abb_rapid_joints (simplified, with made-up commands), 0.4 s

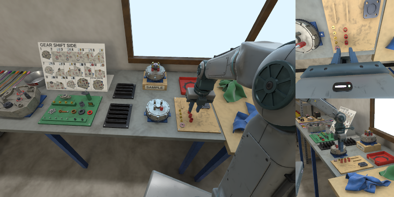R joints -22 12 -8 116 2 53 -4, 460 109 113, 0 0 -100, 30 -95 0, 26. Torso joints 425. Base. Head 21 46. Camera -2 178 617, 65 24 -72, 35 -94 0
MoveAbsJ [-22.3,11.9,-8.0,115.6,2.3,52.8,-4.1], v10, fine, tool0;
g_MoveTo 25.8;
Set_torso [424.8];
Set_base [0.0,0.0,0.0];
Set_head [20.5,46.3];

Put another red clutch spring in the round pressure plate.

MoveAbsJ [-21.0,16.5,-7.9,119.3,3.1,44.6,-6.0], v150, fine, tool0;
Set_head [20.4,46.3];
